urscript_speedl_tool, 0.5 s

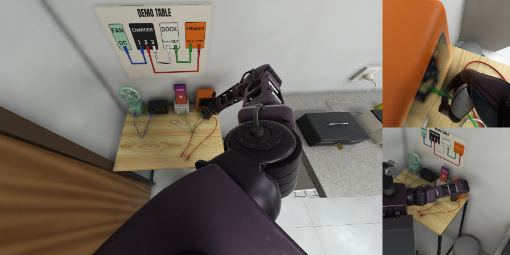R 60 681 506, -75 53 39, 58 82 1, 0, tips 14 29 90, 16 46 92, 5 38 53, -9 36 47, -18 35 43. Base. Head -42 60. Camera 1561, 0 87 50, 100 0 0

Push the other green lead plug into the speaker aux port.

speedl(in_tool([0.000, -0.004, -0.028, 0.00, 0.00, 0.00]), a=5)
rq_move(206)
set_thumb([-0.001, -0.023, 0.005])
set_index([-0.005, 0.031, 0.002])
set_middle([0.000, 0.000, 0.011])
set_ring([0.000, -0.003, 0.010])
set_little([0.000, -0.003, 0.007])
set_base([0.000, 0.000, 0.000])
set_head([0.00, 0.00])
